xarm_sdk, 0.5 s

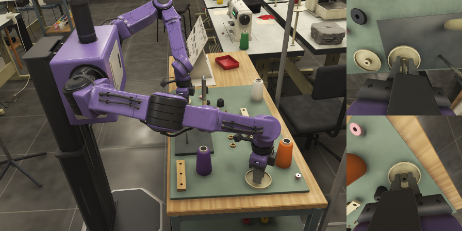R 598 -305 830, 0 0 -100, -52 -85 0, 23. L 374 110 859, -1 1 -100, -28 -96 0, 22. Base. Camera 343 -995 1589, -2 82 -57, 100 -3 -8
right.set_servo_cartesian([597.8, -304.8, 830.1, 179.8, -0.1, -31.4])
right.set_gripper_position(205)
left.set_servo_cartesian([374.2, 109.8, 859.3, -179.7, 0.4, -16.3])
left.set_gripper_position(203)
base.move(0.0, 0.0, 0.0)

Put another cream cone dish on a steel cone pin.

right.set_servo_cartesian([597.9, -305.2, 828.9, 179.8, 0.0, -31.4])
right.set_gripper_position(0)
left.set_servo_cartesian([374.5, 109.7, 847.1, -179.8, 0.3, -16.4])
left.set_gripper_position(301)
base.move(-0.1, 0.0, 0.0)
